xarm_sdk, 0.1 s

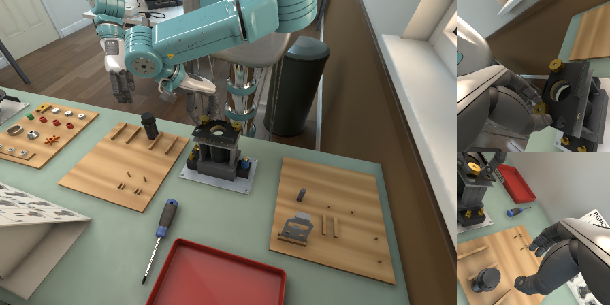R 434 -144 203, 0 1 -100, 82 58 1, 50, tips 15 14 124, 21 80 126, 4 79 125. L 403 88 185, -1 0 -100, 91 -42 -1, 17, tips 21 -27 124, 22 -64 126, 4 -55 125. Base. Camera 785 376 567, -59 -33 -74, -49 87 1
right.set_servo_cartesian([434.2, -143.8, 202.6, 179.7, -0.2, 125.3])
right.set_gripper_position(443)
right.move_thumb(15.1, 14.4, 124.3)
right.move_index(21.0, 79.6, 125.5)
right.move_middle(4.3, 79.3, 125.0)
left.set_servo_cartesian([403.1, 88.0, 184.6, -179.5, 0.4, 65.1])
left.set_gripper_position(153)
left.move_thumb(21.5, -27.3, 124.3)
left.move_index(21.9, -64.3, 126.4)
left.move_middle(3.6, -54.9, 125.1)
base.move(0.0, 0.0, 0.0)

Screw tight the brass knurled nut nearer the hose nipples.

right.set_servo_cartesian([434.2, -143.7, 203.0, 179.7, -0.2, 125.3])
right.set_gripper_position(447)
right.move_thumb(15.1, 14.0, 124.3)
right.move_index(21.0, 79.5, 125.1)
right.move_middle(3.8, 79.3, 125.1)
left.set_servo_cartesian([403.2, 88.6, 184.5, -179.5, 0.4, 64.9])
left.set_gripper_position(255)
left.move_thumb(18.5, -20.3, 124.3)
left.move_index(21.4, -70.9, 125.9)
left.move_middle(3.6, -66.9, 125.0)
